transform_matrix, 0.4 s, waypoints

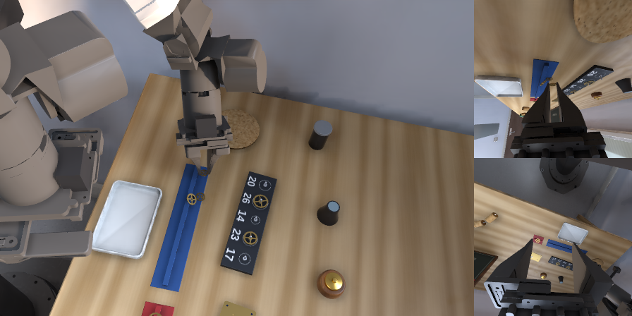R 324 -65 223, 3 1 -100, -6 100 1, 75. L 517 121 40, 9 -57 -82, 99 15 1, 13. Camera 510 -250 633, 9 55 -83, 100 -3 9
right matrix: -0.998 -0.057 0.027 0.324 -0.056 0.998 0.013 -0.065 -0.028 0.011 -1.000 0.223; gripper: 0.075
left matrix: -0.115 0.989 0.094 0.517 0.808 0.148 -0.570 0.121 -0.578 0.010 -0.816 0.040; gripper: 0.013

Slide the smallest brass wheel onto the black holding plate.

left matrix: -0.476 0.811 0.339 0.572 0.664 0.585 -0.466 0.073 -0.576 0.004 -0.817 0.049; gripper: 0.011
